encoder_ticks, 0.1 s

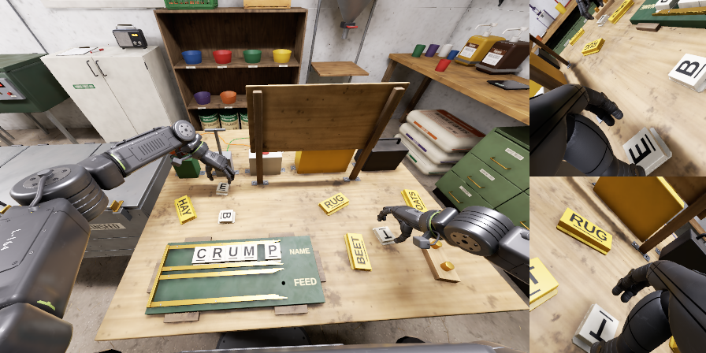R joints 106 108 -124 132 56 -46 29, 369 -380 55, 0 0 -100, 99 11 0, 56, tips 13 5 104, 20 74 105, 5 74 105, -8 34 55, -18 33 50. L joints 80 33 -89 62 122 -72 -80, 578 144 62, 0 -1 -100, 18 98 -1, 56, tips 13 -5 105, 20 -74 105, 5 -74 105, -8 -34 56, -18 -33 50. Torso joints 688. Base. Camera 134 -4 539, 69 -2 -72, -3 -100 0
3254,3273,638,3554,2689,1524,2383,56,13,5,104,20,74,105,5,74,105,-8,34,55,-18,33,50,2959,2425,1035,2751,3433,1224,1137,56,13,-5,105,20,-74,105,5,-74,105,-8,-34,56,-18,-33,50,688,0,0,2048

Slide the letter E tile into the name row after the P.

3254,3272,638,3554,2688,1524,2384,56,13,5,104,20,74,105,5,74,105,-9,34,55,-18,33,50,2955,2420,1035,2744,3427,1226,1132,57,13,-5,105,19,-74,105,5,-75,105,-8,-34,56,-18,-33,49,688,0,0,2048
